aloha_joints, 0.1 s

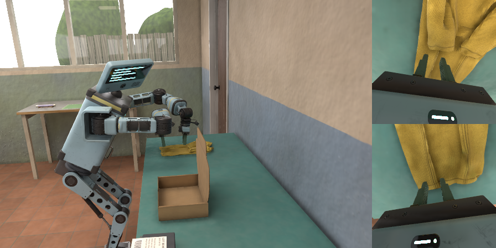R joints 116 3 -93 103 78 -89 98, 403 69 45, 12 0 -99, 4 -100 0, 30. L joints 128 17 -110 81 -74 77 -118, 547 77 44, -9 0 -100, 4 -100 0, 30. Torso joints 363. Base. Camera 392 -1763 693, 9 96 -27, 99 -10 -3
[2.241, 0.298, -1.919, 1.416, -1.298, 1.337, -2.059, 0.27, 2.017, 0.052, -1.623, 1.798, 1.365, -1.552, 1.717, 0.28, 0.363, 0.000, 0.000, 0.000]

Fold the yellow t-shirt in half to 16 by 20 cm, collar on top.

[2.232, 0.300, -1.924, 1.419, -1.307, 1.327, -2.056, 0.27, 2.008, 0.051, -1.629, 1.794, 1.354, -1.546, 1.716, 0.28, 0.363, 0.000, 0.000, 0.000]
